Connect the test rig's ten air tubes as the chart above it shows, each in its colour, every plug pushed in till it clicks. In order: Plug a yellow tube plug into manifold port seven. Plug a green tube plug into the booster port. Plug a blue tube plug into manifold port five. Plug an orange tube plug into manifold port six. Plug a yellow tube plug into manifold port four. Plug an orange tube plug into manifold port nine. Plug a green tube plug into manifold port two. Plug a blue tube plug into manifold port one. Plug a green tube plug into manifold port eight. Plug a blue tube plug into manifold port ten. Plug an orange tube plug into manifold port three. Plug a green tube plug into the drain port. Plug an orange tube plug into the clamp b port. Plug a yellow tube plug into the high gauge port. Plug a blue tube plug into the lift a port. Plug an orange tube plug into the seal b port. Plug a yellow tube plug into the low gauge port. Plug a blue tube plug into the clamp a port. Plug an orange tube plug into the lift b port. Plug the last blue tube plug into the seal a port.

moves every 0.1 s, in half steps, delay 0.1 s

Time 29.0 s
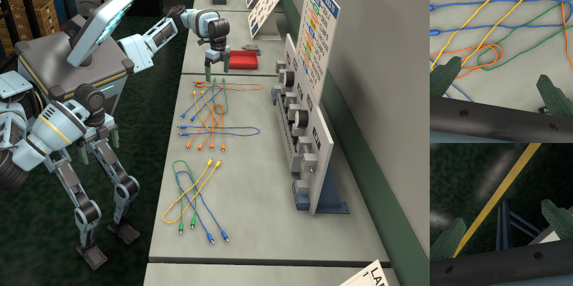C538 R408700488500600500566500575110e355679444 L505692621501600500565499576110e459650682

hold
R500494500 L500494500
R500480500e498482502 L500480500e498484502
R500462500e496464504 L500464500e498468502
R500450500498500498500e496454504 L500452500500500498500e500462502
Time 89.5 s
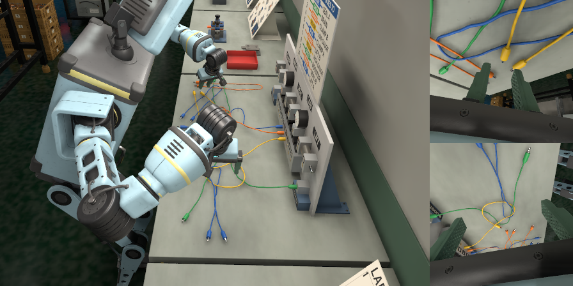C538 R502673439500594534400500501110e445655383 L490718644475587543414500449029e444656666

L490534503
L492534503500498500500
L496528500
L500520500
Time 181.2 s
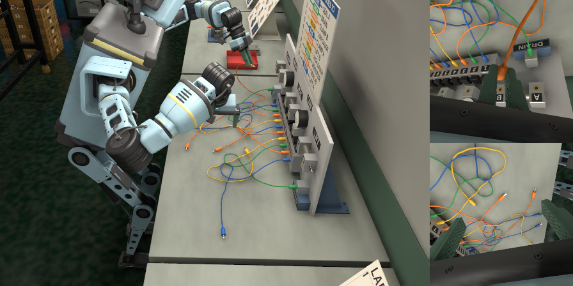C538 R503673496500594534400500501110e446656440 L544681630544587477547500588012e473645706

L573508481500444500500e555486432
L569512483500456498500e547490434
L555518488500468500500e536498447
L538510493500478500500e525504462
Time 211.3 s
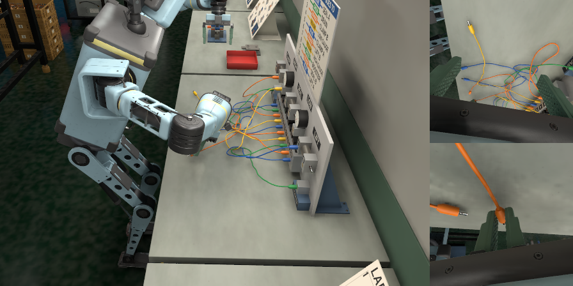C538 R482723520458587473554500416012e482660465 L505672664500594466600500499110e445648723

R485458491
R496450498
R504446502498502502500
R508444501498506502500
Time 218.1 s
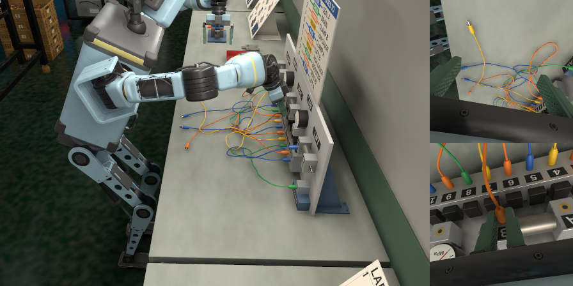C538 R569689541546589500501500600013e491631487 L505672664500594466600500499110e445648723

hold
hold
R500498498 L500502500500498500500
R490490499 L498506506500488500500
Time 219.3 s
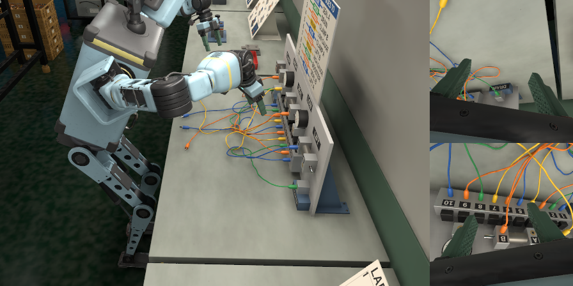C538 R539678530535591520449501586079e473628463 L501684679533592480552500586077e422654728

R408486416496424506511 L484538555500398496491
R412486412494422506500 L482538555500398496500
R413488410494422504510e424532453 L480538558502398496492e490506501
R420490416496428504500e431526463 L476538560502398496500e506508500
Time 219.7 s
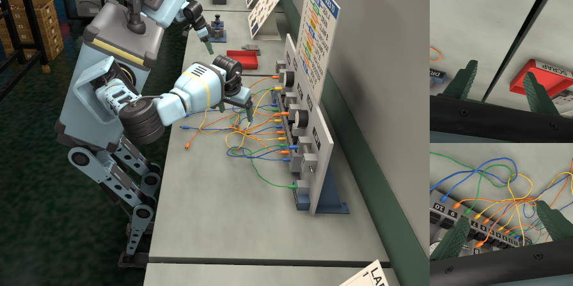C538 R519675512517593532411501545103e455637446 L497692691541591510477500597060e412655728

R428490425496436504503 L474538558504398496491
R448492444496452502500 L474538554504398498500
R467496462498470502500 L472538554504398500492
R485498481498486502500 L470538554506398500500
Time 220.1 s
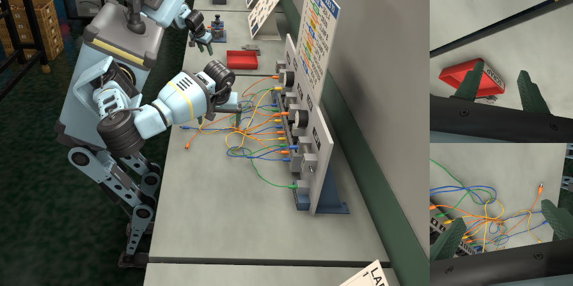C538 R505673498502594535400501505109e443642440 L492700703525589538416500554043e415655728

R496500494 L468538550506400500493
L469536544506406500500
L473532538506416502497
L480522526504438502500
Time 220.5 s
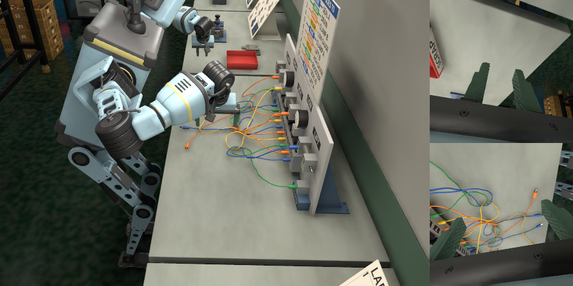C538 R504673496500594534400500501109e441643439 L485708714492587548401500484032e423656728

R500500500 L489514515502462500500
L494506506502482500500
hold
L500500500500500500500
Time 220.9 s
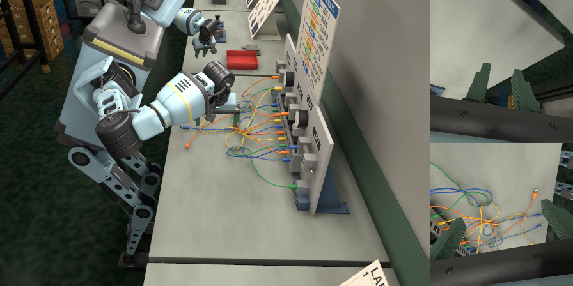C538 R504673496500594534400500501109e441643439 L483711717480586546409500460032e426657727

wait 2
B500498500
B500494500
B500490500
B500486500
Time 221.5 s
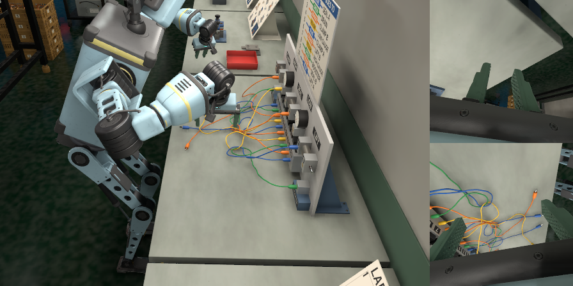C538 R504673495500594534400500501109e441643438 L483711716480587546408500460032e426657726

L500498498 B500482500
B500478500
B499475501
B499472501
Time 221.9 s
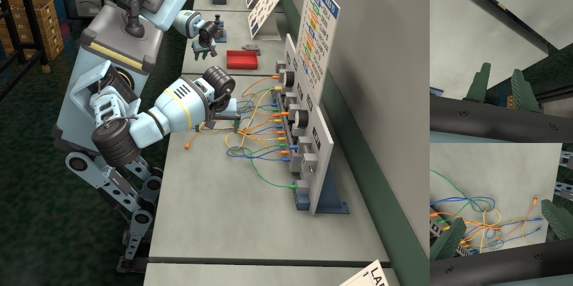C538 R504673487500594534400500501109e441643431 L483711707480587546408500460032e426657719

B500469500
B500467500
B499465500
B499464500
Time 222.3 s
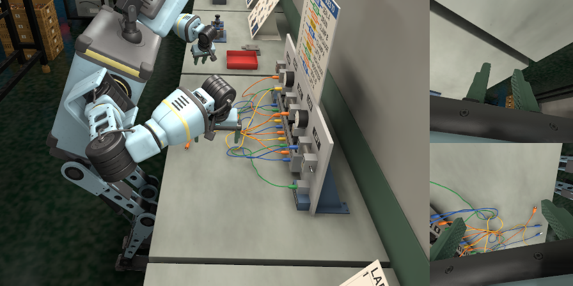C538 R504673473500594534400500501109e441643418 L482711693480586546409500460032e425657706

B500463500
B500462500
B499462500
B499463501
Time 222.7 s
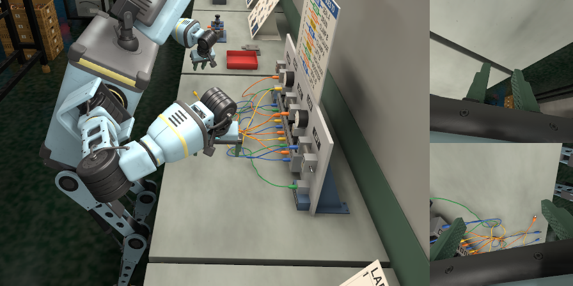C538 R503673456500594534400500501109e441643401 L482711677480586546409500460032e425657689

B499464501
B500465500
B500466500
B500469500
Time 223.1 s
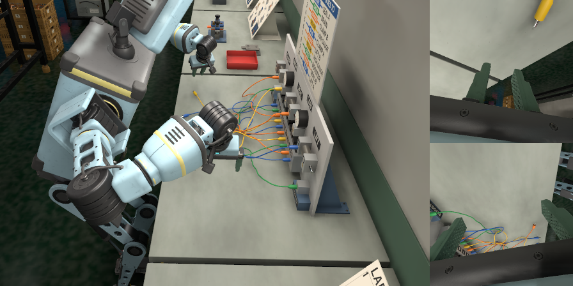C538 R503673440500594534400500501109e441643385 L482711661480586546409500459032e425657673

B499471500
B499474500
B500478500
B500482500
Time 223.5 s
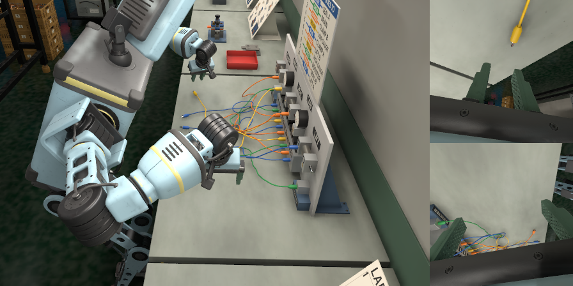C538 R503673428500594534400500501109e441643372 L481711648480586546409500459032e425657660

B500485500
B500489500
B500493500
hold
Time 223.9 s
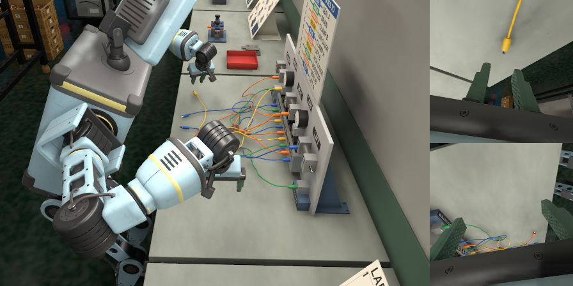C538 R503673422500594534400500501109e441643365 L482711642480586546409500459032e425657654

hold
hold
hold
hold
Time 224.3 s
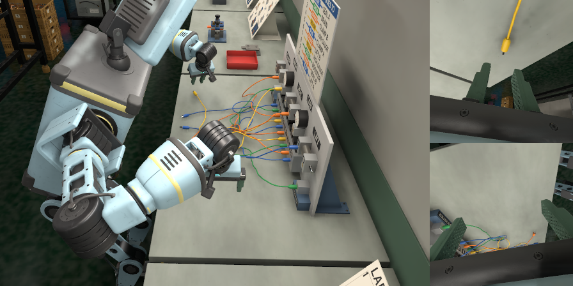C538 R503673422500594534400500501109e441643365 L482711643480587546409500459032e425657653

L498508500
L496518504
L495532508500498500500
L493542509500496500500
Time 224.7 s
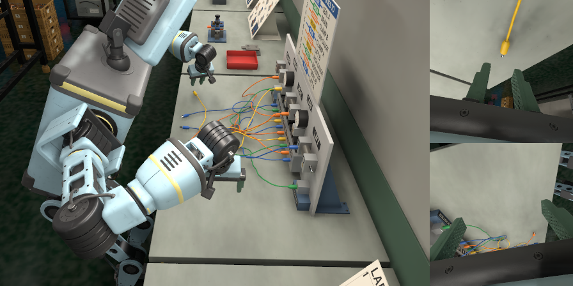C538 R503673422500594534400500501109e441643365 L481714643479586546409500459032e424657653

L492546507
L496544506500498498500
L498538504
L498530502
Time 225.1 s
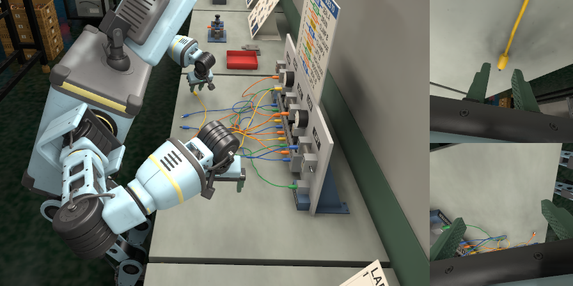C538 R503673422500594534400500501109e441643365 L480724645479587545410500457032e424658653

L500520500500500500500
L500512500500500500468
L500506500
hold
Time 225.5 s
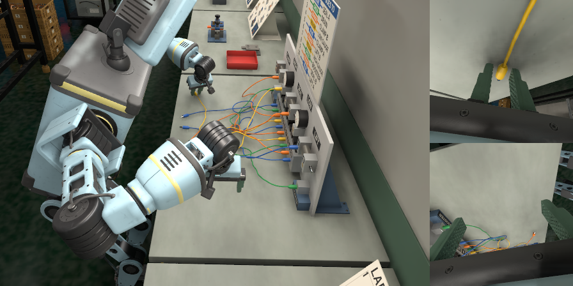C538 R503673422500594534400500501109e441643365 L480727645479586545410500457018e425659653

hold
L500498498
L504482494500502500500
L507462489500506500500
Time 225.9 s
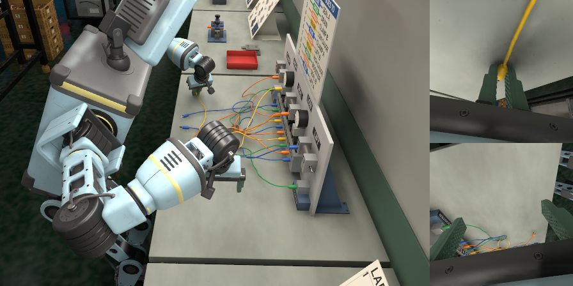C538 R503673422500594534400500501109e441643365 L480727644479586546409500457013e425659653

L515446479500512500500
L522440466500518500500
L536444445500528500500
L547450428500536500500
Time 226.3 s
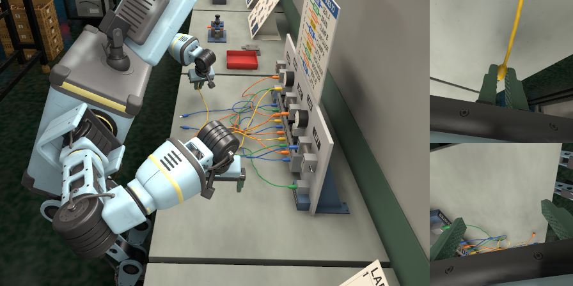C538 R503673422500594534400500501109e441643365 L484715638485587547405501468013e426658653

L556456414500544502500
L561462405500550502500e585496478
L563464401500552500500
L563464399500552500500
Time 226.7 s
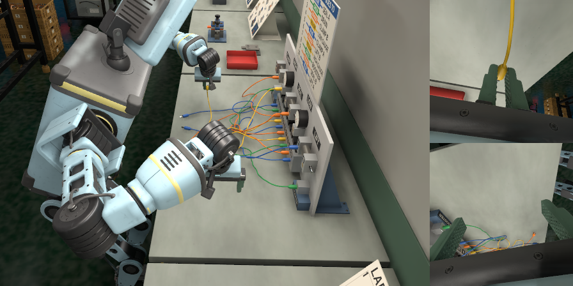C538 R503673422500594534400500501109e441643365 L496706619501586550400500502013e442658649

L563466397498552500500e585480460
L565466397498552500500e583452452
L563464397498550498500e573438451
L563464397498550498500e566448447
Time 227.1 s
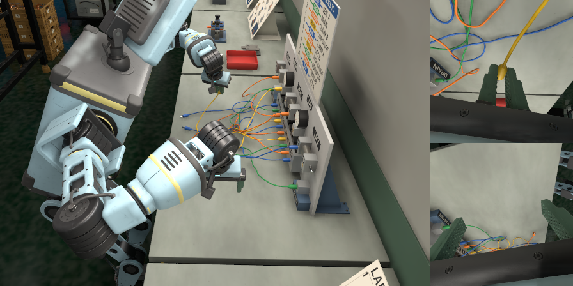C538 R503673422500594534400500501109e441643365 L510698597520586546409500541013e461653640

L563464397500552500500e564468443
L563466397500552500500e558478444
L563464395498552500500e552478442
L561464393498552498500e546476443
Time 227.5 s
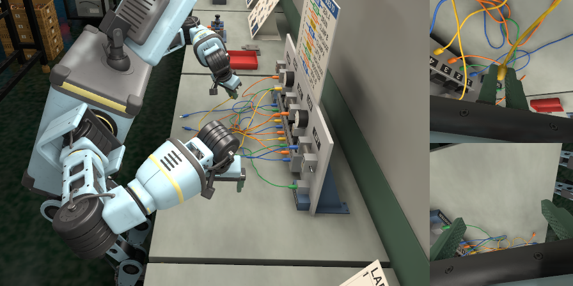C538 R503673422500594534400500501109e441643365 L524690574536587535431499572013e475644628

L561464393498552498500
L561466395500552500500
L563470401500548498500
L564480407498544498500
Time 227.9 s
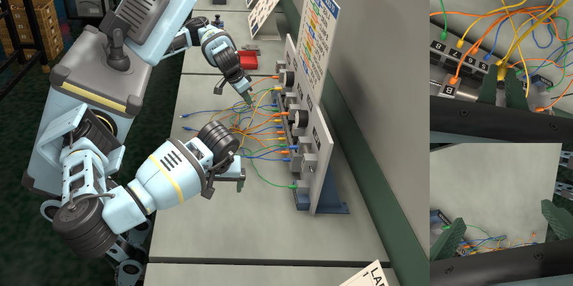C538 R503673422500594534400500501109e441643365 L537682550546587519464499593013e485640614

L564492419498536498500
L565504431498530498500
L564514443498526500500
L561516452500520500500
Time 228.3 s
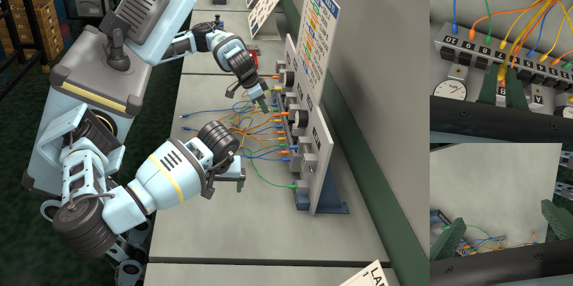C538 R503673422500594534400500501109e441643365 L551681533550587505490500599013e492641602

L549514462500514498500
L536512475498510498500
L521508488498506498500
L510504495
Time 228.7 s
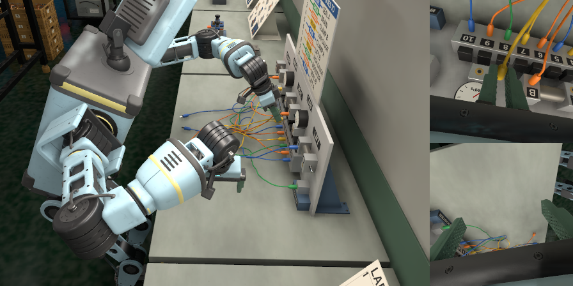C538 R503673422500594534400500501109e441643365 L561684526550587500500500600013e495644593

L504500498500500500500
hold
hold
hold
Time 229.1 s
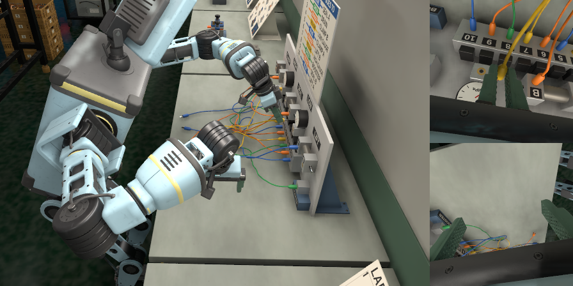C538 R503673422500594534400500501109e441643365 L562684525550587499501500600013e496644592

hold
hold
L500500502
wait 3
L502506494
L503510486
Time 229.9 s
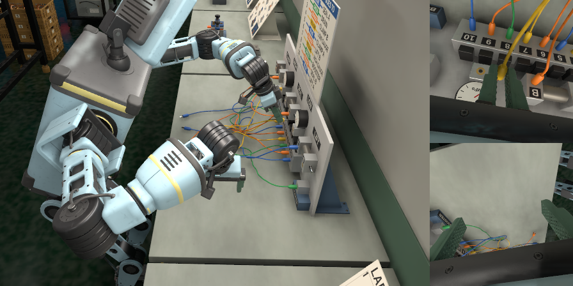C538 R503673422500594534400500501109e441643365 L562684526550587500501500600013e496644592

L504514476500500502500
L506516472
L506516473
L507512479
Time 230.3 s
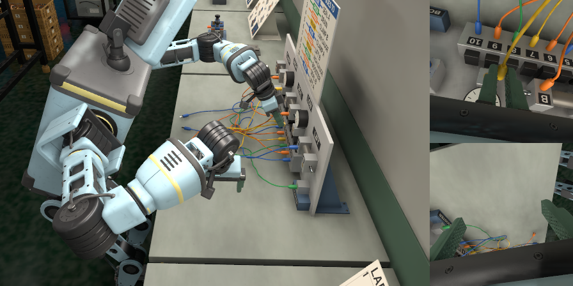C538 R503673422500594534400500501109e441643365 L563687521549587500501500600013e497646588

L507508485
L509504491
L510502497
L510500499
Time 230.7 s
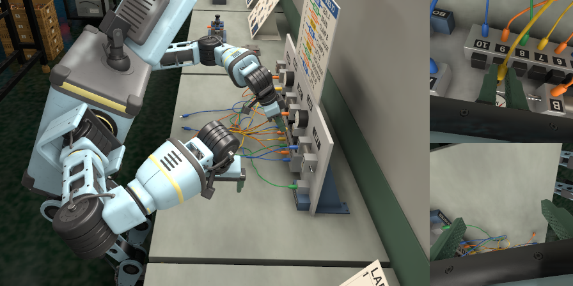C538 R503673422500594534400500501109e441643365 L564689518549587500500500600013e498647584

L512500499
L514500501e501496492
L518500501e501494490
L520500501
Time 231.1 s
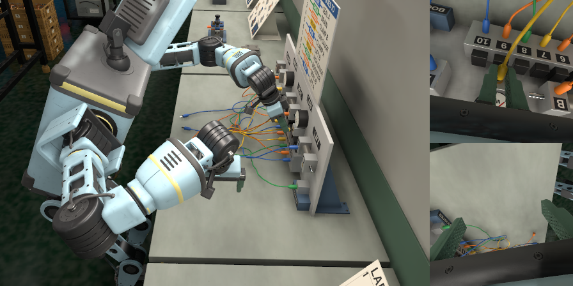C538 R503673422500594534400500501109e441643365 L567689517549587500501500600013e498647582

L520502501
L522502500
L520502501
hold
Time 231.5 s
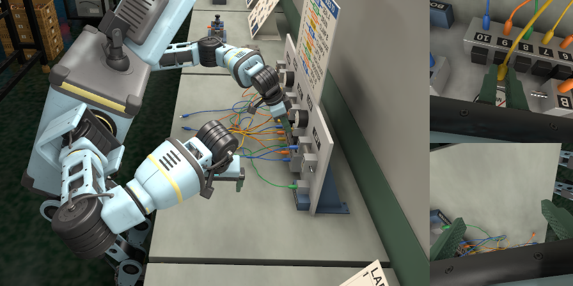C538 R503673422500594534400500501109e441643365 L569689517548588500501500600013e499647580

L506500502
L500502502
L498500502
L498500500
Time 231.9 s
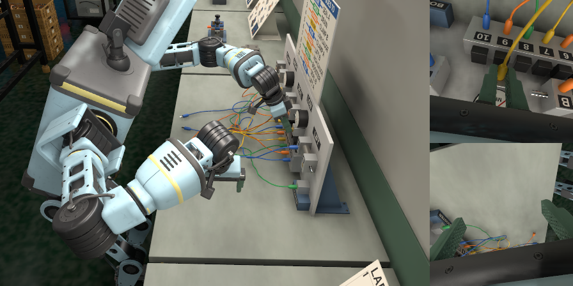C538 R503673422500594534400500501109e441643365 L569689517549587500501500600013e499647581

hold
hold
L498500500500500500516
hold
hold
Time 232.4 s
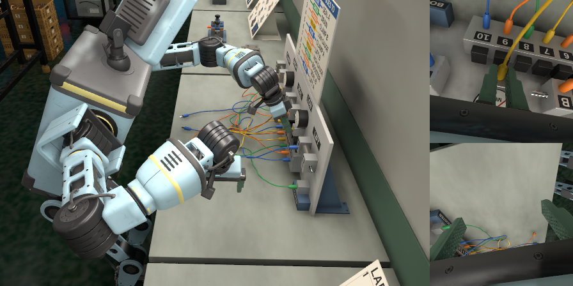C538 R503673422500594534400500501109e441643365 L569689517549587499501500600014e498647581

hold
L500498500
L490490501500502502500
L476480502500508502500
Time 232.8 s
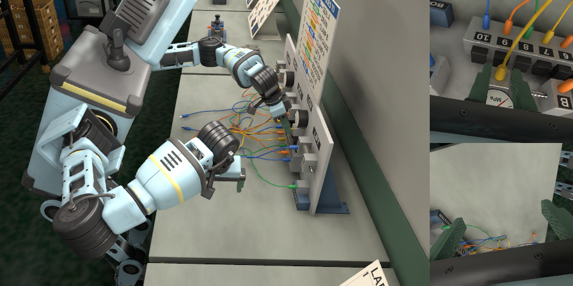C538 R503673422500594534400500501109e441643365 L569689518549587499501500600029e498647581

L456468507500522500500
L437462513500540500500
L417466518500564500500e473488592
L407474521498582500500e463502605
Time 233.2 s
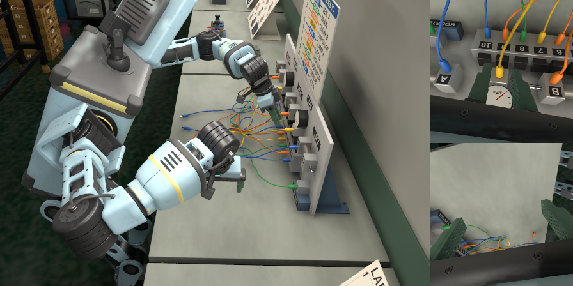C538 R503673422500594534400500501109e441643365 L557682519548587489524500597029e496644591

L404484525498592500500e459518601
L404498531498596500500e456528591
L408514537498596500500
L413530540500596502500
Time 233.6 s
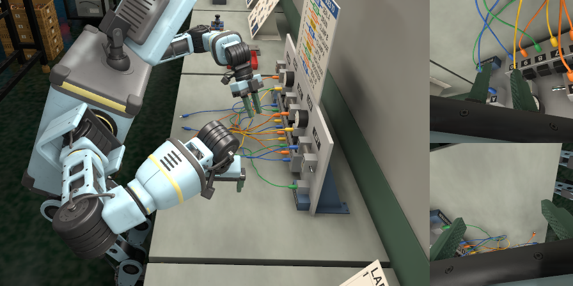C538 R503673422500594534400500501109e441643365 L537679525530587461580499560029e488647612

L417544546500596502500
L419548550498598502503
L418552554498598502500e472538532
L418552556498596500500e478530524
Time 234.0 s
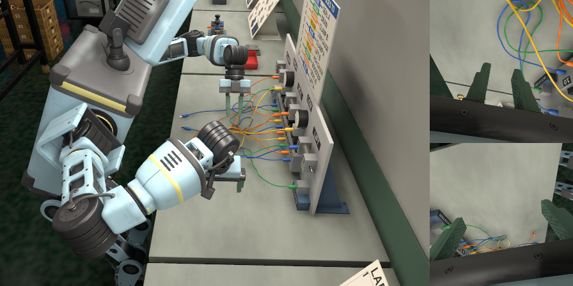C538 R503673422500594534400500501109e441643365 L519689536496587451600500492032e480657624

L418550558498596500500e483530515
L418550560498598502500e489528509
L422552562500598502500e492524505
L422554564500598502500e494522502
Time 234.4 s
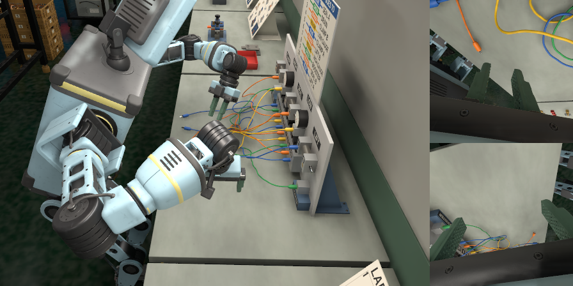C538 R503673422500594534400500501109e441643365 L501700548465587465570499428032e475663628

L424552564500596500500e492520505
L428550565500594500500e492522503
L434546563500590502500e492502507
L444542554500580502500e496482506
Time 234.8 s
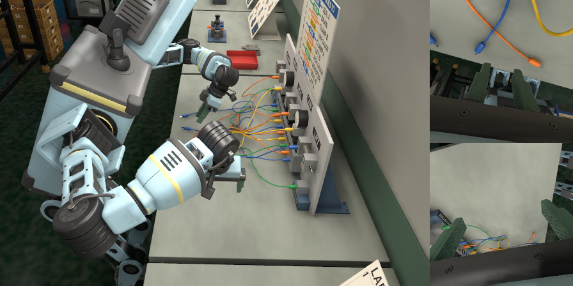C538 R503673422500594534400500501109e441643365 L485711562451587497505500400032e473668630

L461530539500558500500e498478506
L476518524500536500500e498490504
L489508513500518500500
hold
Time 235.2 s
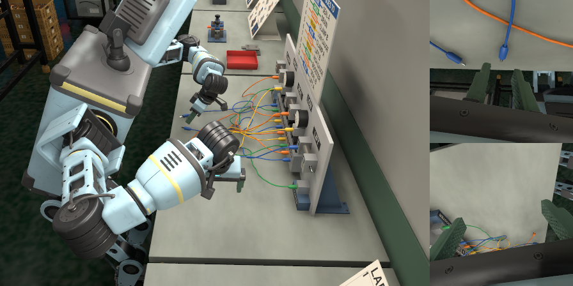C538 R503673422500594534400500501109e441643365 L477717570453587516467500406032e472665631

hold
hold
L496508500500496500500
L494518500500494500500
L492530501500492500500
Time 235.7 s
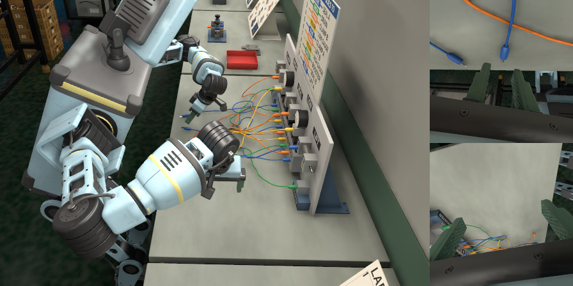C538 R503673422500594534400500501109e441643365 L477718570453587516467500406032e472665631

L494536500500492500500
L496536500500494500500
L498532500
L498522500
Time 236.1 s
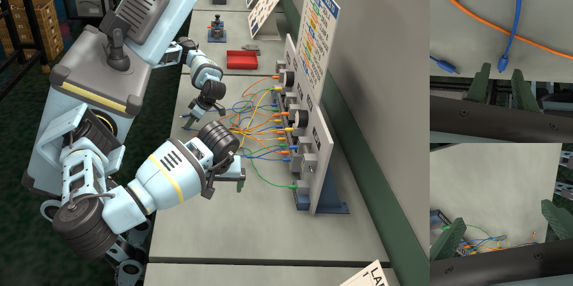C538 R503673422500594534400500501109e441643365 L476725570452587514472500404032e470669632

L500514500500500500468
hold
hold
hold
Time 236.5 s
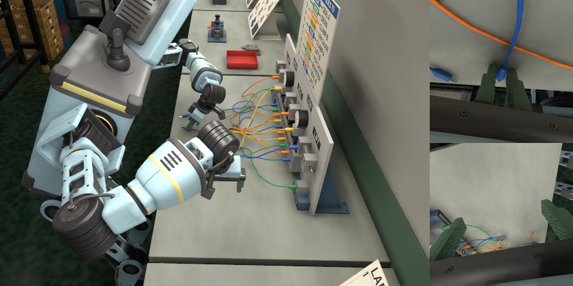C538 R503673422500594534400500501109e441643365 L476728570452586514472500404013e470670632

L500496500500498500500
L502480502500496500500
L507462508500490500500
L513446513500480500500
